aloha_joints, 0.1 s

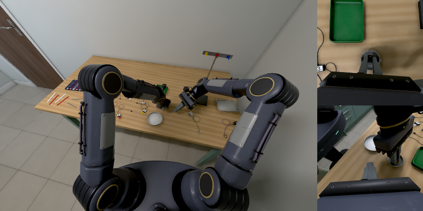R joints 11 44 11 87 15 68 59, 467 -99 65, -29 66 -70, 92 40 0, 0. L joints -27 50 -3 96 -45 23 38, 542 -22 16, 39 -17 -91, -39 -92 0, 14. Torso joints 445. Camera 49 1 651, 61 1 -79, 2 -100 0
[-0.470, 0.872, -0.049, 1.678, -0.782, 0.395, 0.670, 0.13, 0.195, 0.773, 0.192, 1.518, 0.261, 1.194, 1.037, 0.00, 0.445]

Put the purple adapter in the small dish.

[-0.472, 0.874, -0.049, 1.677, -0.781, 0.395, 0.671, 0.27, 0.195, 0.774, 0.192, 1.517, 0.261, 1.194, 1.037, 0.00, 0.445]
